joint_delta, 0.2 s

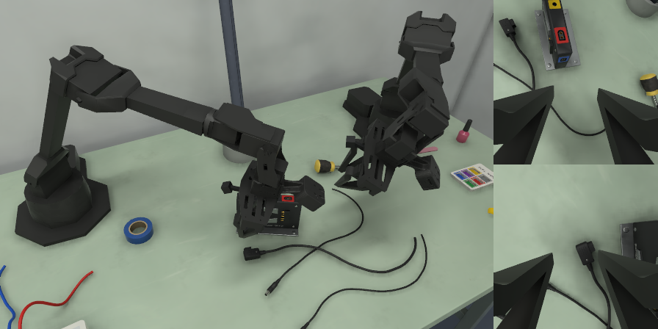R joints 51 29 71 -2 91 -11, 350 -119 110, -9 -17 -98, -88 47 0, 37. L joints 41 32 59 30 99 95, 353 82 175, -45 -27 -85, -74 64 19, 36. Camera 778 -288 646, -71 28 -64, 36 93 1

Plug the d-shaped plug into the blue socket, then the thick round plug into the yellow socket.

R511543471498498436500 L477506526537477534500
